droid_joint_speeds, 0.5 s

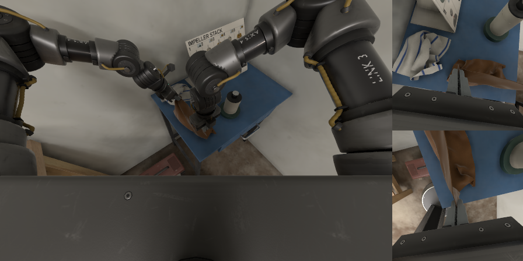R joints 104 -1 -113 117 -67 2 -11, 395 -39 939, 4 -6 -100, 59 -81 7, 2. L joints 98 27 -118 105 -37 -9 -71, 570 92 937, 29 -41 -87, -82 -58 0, 3. Torso joints 764. Base. Head 0 62. Camera 115 0 1441, 47 0 -88, 0 -100 0

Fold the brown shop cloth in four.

[-0.17, -0.23, -0.07, -0.11, 0.07, -0.14, 0.12, 0.97, -0.11, 0.19, -0.14, 0.15, 0.18, -0.15, -0.18, 0.97, -0.002, 0.000, 0.000, 0.000, 0.00, 0.00]
